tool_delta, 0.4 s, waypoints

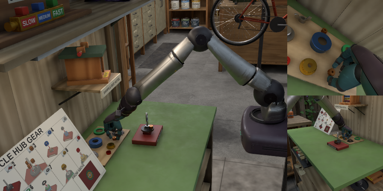R -183 746 1252, 0 100 0, -91 0 42, 12, tips 15 27 124, 15 65 125, 7 44 74, -10 40 66, -21 39 59. Base. Camera 770, -3 40 91, 100 7 0

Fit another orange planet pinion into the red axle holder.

R500500500500500500491t500506500i500494500m500499500r500500499l500501499 B500500500
